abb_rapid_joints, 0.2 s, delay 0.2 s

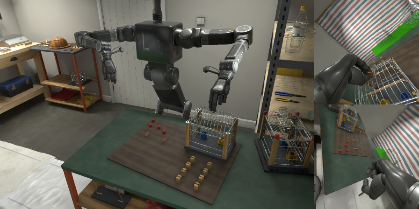R joints 88 47 -90 122 -108 56 -152, 398 -68 224, 0 0 -100, 61 79 0, 4, tips 17 33 106, 18 61 108, 6 43 74, -10 40 66, -22 39 59. L joints 54 101 -70 102 81 -18 14, 433 558 228, 33 2 -94, -94 -5 -33, 0, tips 15 -40 124, 24 -51 125, 6 -53 125, -10 -41 61, -21 -40 55. Torso joints 388. Base. Camera 1352 854 757, -74 -48 -47, -53 85 -4
T_ROB_R: MoveAbsJ [88.1,47.1,-89.9,122.2,-108.5,55.7,-151.7], vmax, fine, tool0;
T_ROB_R: g_MoveTo 4.2;
T_ROB_R: Set_thumb [17.5,33.2,105.9];
T_ROB_R: Set_index [18.3,61.5,107.9];
T_ROB_R: Set_middle [6.0,43.3,74.0];
T_ROB_R: Set_ring [-9.9,40.5,66.2];
T_ROB_R: Set_little [-21.8,39.0,59.5];
T_ROB_L: MoveAbsJ [53.9,101.1,-69.6,101.7,80.7,-17.9,14.4], vmax, fine, tool0;
T_ROB_L: g_MoveTo 0.0;
T_ROB_L: Set_thumb [15.0,-40.2,123.8];
T_ROB_L: Set_index [24.0,-50.9,125.4];
T_ROB_L: Set_middle [5.8,-52.9,125.0];
T_ROB_L: Set_ring [-9.6,-40.9,61.1];
T_ROB_L: Set_little [-21.5,-40.0,54.8];
Set_torso [388.1];
Set_base [0.0,0.0,0.0];

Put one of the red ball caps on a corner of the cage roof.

T_ROB_R: g_MoveTo 3.9;
T_ROB_R: Set_thumb [17.5,33.3,105.9];
T_ROB_R: Set_index [18.5,60.5,107.8];
T_ROB_R: Set_middle [6.0,43.4,73.7];
T_ROB_R: Set_little [-21.6,39.0,59.6];
T_ROB_L: g_MoveTo 20.1;
T_ROB_L: Set_thumb [15.0,-26.8,123.7];
T_ROB_L: Set_index [23.9,-65.6,125.3];
T_ROB_L: Set_middle [5.8,-66.3,124.9];
T_ROB_L: Set_ring [-9.7,-40.9,62.6];
T_ROB_L: Set_little [-21.0,-39.5,57.4];
Set_base [0.1,0.3,0.0];
